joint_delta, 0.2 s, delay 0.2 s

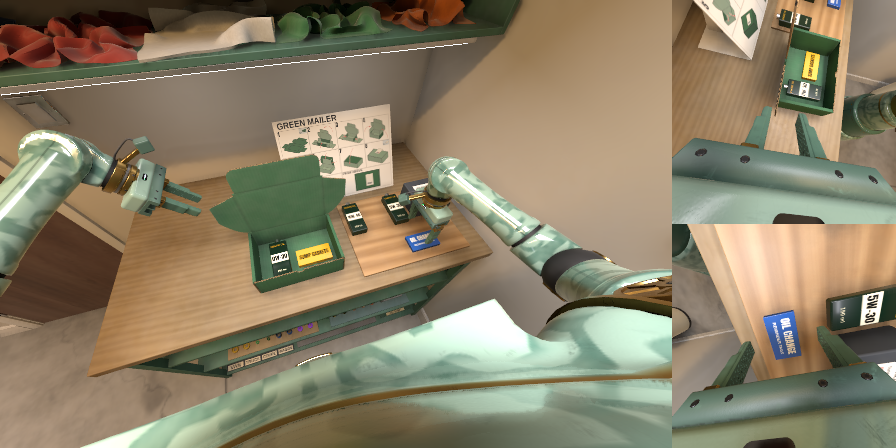R joints 18 46 -20 96 88 -118 -33, 401 -388 957, 0 0 -100, 100 1 0, 88. L joints 59 38 -49 73 124 -100 -35, 538 195 1110, 2 -61 -79, -100 0 -2, 35. Torso joints 485. Base. Camera 97 -22 1514, 57 -18 -80, -30 -95 0

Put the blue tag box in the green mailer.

R468506524454459565414501 L500500500501500500500500 B500500500
